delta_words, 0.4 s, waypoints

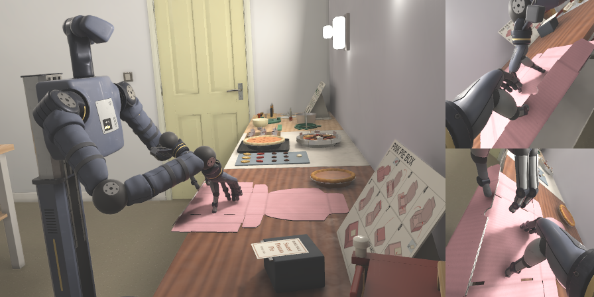R -32 484 1357, 4 100 3, 48 -4 88, 96, tips 15 -13 122, 21 106 124, 3 107 125, -13 107 122, -28 104 102. L -102 433 1438, 29 93 -23, -72 37 58, 47, tips 15 -19 124, 21 -81 125, 4 -81 125, -12 -82 122, -28 -84 109. Base. Camera 1298, -1 21 98, 100 7 0

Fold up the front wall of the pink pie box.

R left 5 down 1 near 3 tipnear 1 tipleft 2t502498499i500500500m503496501r500500500l500500500 L left 22 up 31 away 4 tipaway 0 close 1t499500500i500500500m500500500r500500500l500499500
